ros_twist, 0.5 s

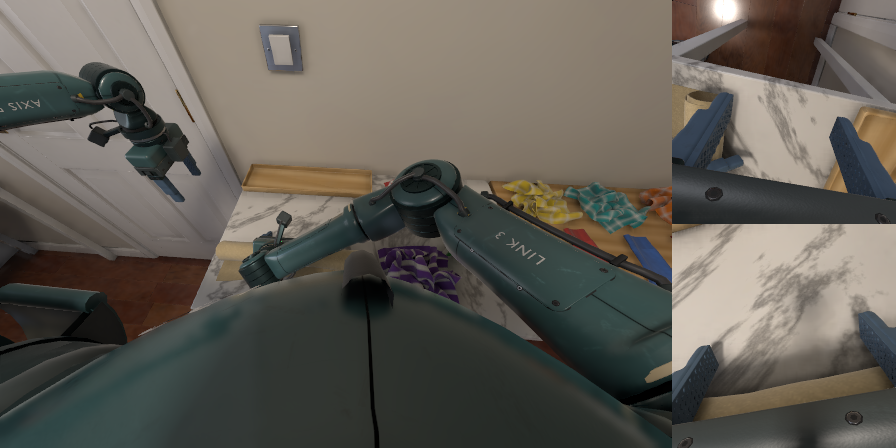R 410 158 863, 76 1 -65, 2 -100 0, 110. L 449 394 1003, 1 -1 -100, 100 2 1, 76. Base. Head 6 54. Camera 102 7 1376, 58 6 -81, 10 -100 0

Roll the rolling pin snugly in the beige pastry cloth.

right_twist: {linear: {x: -0.036, y: -0.001, z: 0.015}, angular: {x: 0.00, y: 0.00, z: 0.00}}
right_gripper: {position: 0.110}
left_twist: {linear: {x: 0.000, y: 0.000, z: 0.000}, angular: {x: 0.00, y: 0.00, z: 0.00}}
left_gripper: {position: 0.076}
cmd_vel: {linear: {x: 0.000, y: 0.000}, angular: {z: 0.000}}
head: {pan: 0.00, tilt: 0.00}
